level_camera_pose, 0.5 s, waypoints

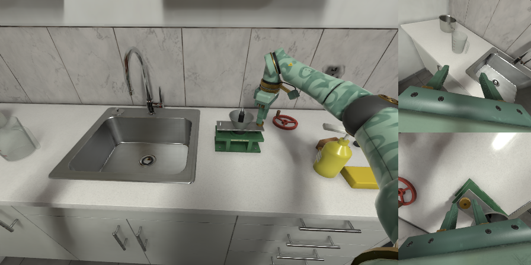R 244 377 570, 0 100 1, -62 0 -79, 33. L -478 230 209, -47 50 73, 84 -1 54, 72. Base. Head -28 38. Camera 1400, 0 62 79, 100 0 0
R561594392500600501438500421033 L380557302453550573584499554072 B500500500 E500500

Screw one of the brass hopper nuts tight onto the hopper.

R562593392500600501533501406033
